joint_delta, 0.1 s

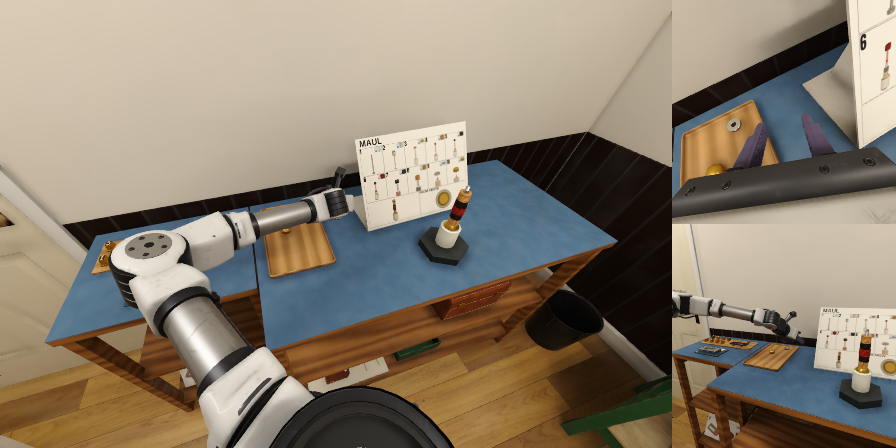R joints -68 93 103 106 142 52 -76, 874 173 106, 76 18 -62, 23 -97 0, 48. Torso joints 687. Base. Head 13 44. Camera 250 19 632, 70 16 -69, 23 -97 0

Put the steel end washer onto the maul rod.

R490481512443515481499500 T498 B500500500 E500500
